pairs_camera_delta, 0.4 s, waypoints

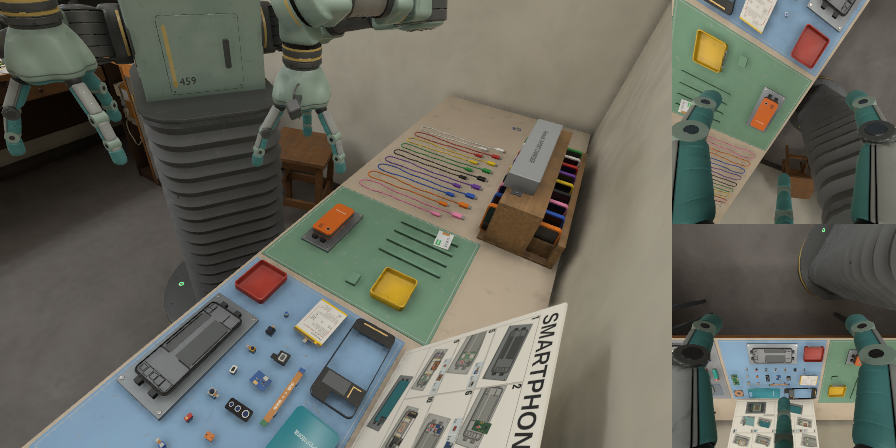R -368 -128 529, -6 76 65, 89 -25 37, 142, tips 0 -82 147, 71 41 147, -71 41 147. L -61 -132 651, -6 76 65, -89 25 -37, 142, tips 0 82 147, 71 -41 147, -71 -41 147. Base. Camera 584, 6 -76 -65

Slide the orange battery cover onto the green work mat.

R: position x=-1 y=+0 z=+0 rotation rx=-0.1 ry=+0.0 rz=+0.0 | L: position x=+3 y=+7 z=+14 rotation rx=+0.2 ry=-1.7 rz=-1.6 grip=-18 thumb thumb_x=+0 thumb_y=-13 thumb_z=+0 index index_x=-11 index_y=+6 index_z=+0 middle middle_x=+11 middle_y=+6 middle_z=+0 | base forward=+0 left=+0 turn_left=+0.0
